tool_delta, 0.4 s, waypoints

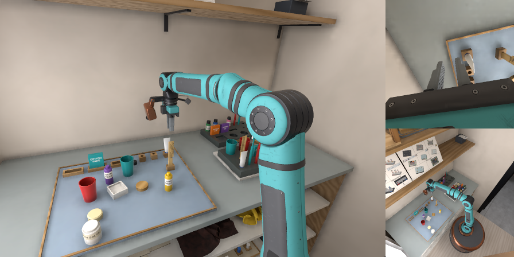R -87 420 910, 1 100 1, 42 0 -91, 23. Camera 557, 2 42 91, 100 -5 0

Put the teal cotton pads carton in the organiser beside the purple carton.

R376518499500499501502
